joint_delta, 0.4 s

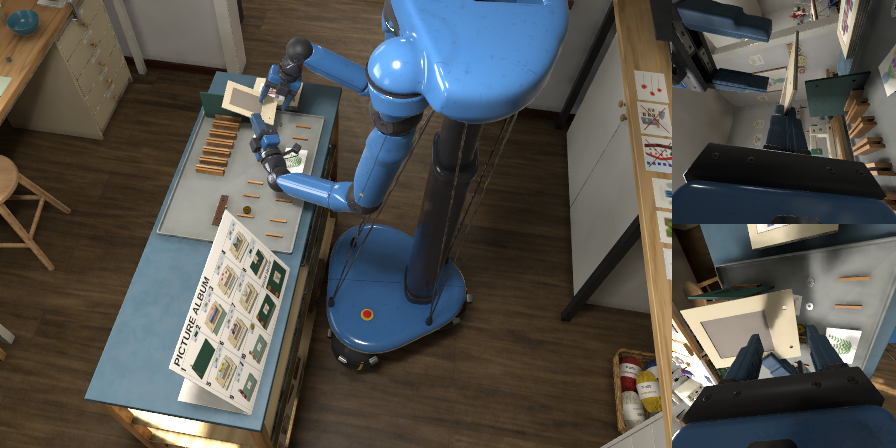R joints -2 -12 133 -1 -97 -88, 422 -209 168, 40 0 -91, -91 1 -40, 62. L joints -30 3 67 128 -45 -63, 472 -155 145, 42 -89 18, 41 1 -91, 3. Torso joints 802. Base. Camera 155 1089 1510, 3 -54 -84, -100 -6 1

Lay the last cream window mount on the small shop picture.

R502500498503502500500 L497501497509498494497
